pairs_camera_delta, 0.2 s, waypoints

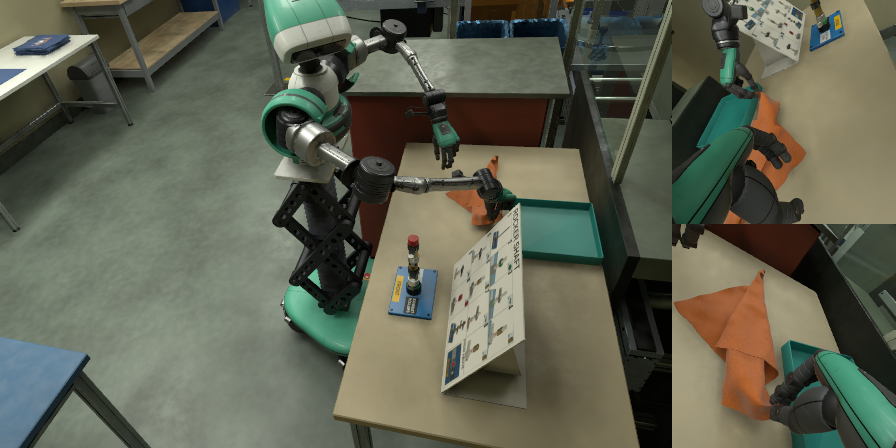R 492 -29 1465, 11 75 66, 69 -53 49, 0, tips 15 36 126, 23 49 125, 8 49 126, -10 43 56, -22 42 51. L 376 -223 1661, 11 74 66, -29 -61 74, 44, tips 15 -17 124, 24 -77 125, 7 -77 125, -10 -41 66, -21 -39 60. Base. Camera 1922, -12 -74 -66

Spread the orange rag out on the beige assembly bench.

R: position x=-1 y=+0 z=+0 thumb thumb_x=+1 thumb_y=+25 thumb_z=-9 index index_x=-3 index_y=-10 index_z=-4 middle middle_x=-3 middle_y=-10 middle_z=-6 ring ring_x=+0 ring_y=+0 ring_z=+0 little little_x=+0 little_y=+0 little_z=+0 | L: position x=+17 y=+26 z=-21 rotation rx=+1.2 ry=+7.0 rz=+6.3 grip=-1 thumb thumb_x=+0 thumb_y=+1 thumb_z=+0 index index_x=+0 index_y=+0 index_z=+0 middle middle_x=+0 middle_y=+0 middle_z=+0 ring ring_x=+0 ring_y=+0 ring_z=+0 little little_x=+1 little_y=+0 little_z=-1 | base forward=+0 left=+0 turn_left=+0.0
